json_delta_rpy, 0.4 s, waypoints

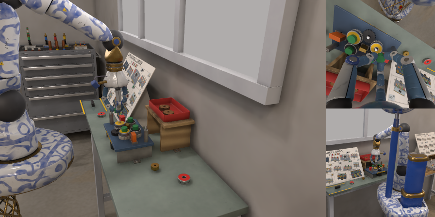R 384 149 141, 1 0 -100, -36 93 0, 16, tips 0 -16 146, 14 8 146, -13 7 145. Base. Camera 567 -746 502, -1 93 -37, 100 2 2

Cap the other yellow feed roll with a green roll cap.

{"arm": {"position": {"x": 7.5, "y": -10.9, "z": -24.2}, "rotation": {"roll": -0.5, "pitch": -0.2, "yaw": 1.2}, "grip": 0.01, "thumb": {"thumb_x": 0.0, "thumb_y": 12.6, "thumb_z": -5.6}, "index": {"index_x": -16.2, "index_y": -9.5, "index_z": -9.3}, "middle": {"middle_x": 14.0, "middle_y": -9.0, "middle_z": -8.0}}}
